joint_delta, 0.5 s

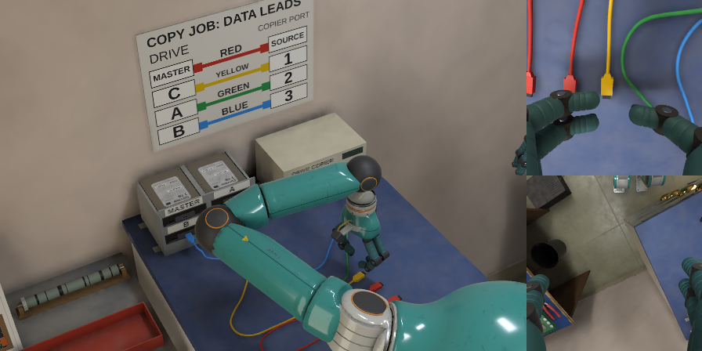R joints 162 73 -77 101 140 -115 -14, 334 -163 324, 0 0 -100, 0 100 0, 126, tips 0 -75 146, 12 74 147, -12 74 147. L joints 106 79 -56 130 106 -97 -62, 387 195 46, 0 0 -100, 77 64 0, 25, tips 0 22 129, 12 -21 131, -12 -21 130. Torso joints 380. Base. Camera -852 406 1290, 78 -1 -63, -4 -100 -4

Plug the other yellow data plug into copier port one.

L479506499524489516481501t500500500i500500500m500500500 B500500500
